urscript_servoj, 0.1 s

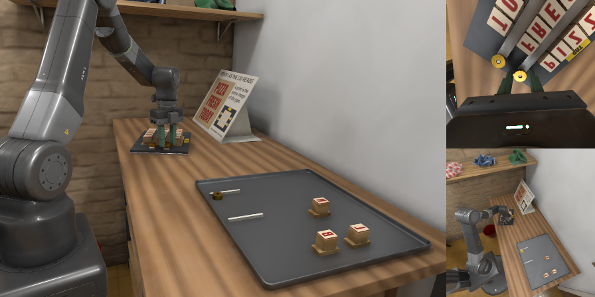R joints -44 39 81 0 60 121, 476 315 41, 0 0 -100, 97 22 0, 33. Torso joints 444. Base. Camera 78 -677 365, 51 80 -31, 85 -52 5
servoj([-0.7732, 0.6792, 1.4217, -0.0010, 1.0422, 2.1203])
rq_move(178)
set_torso([0.444])
set_base([0.000, 0.000, 0.0000])

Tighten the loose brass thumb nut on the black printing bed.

servoj([-0.7744, 0.6793, 1.4212, -0.0029, 1.0429, 1.5903])
set_base([0.000, 0.000, 0.0001])
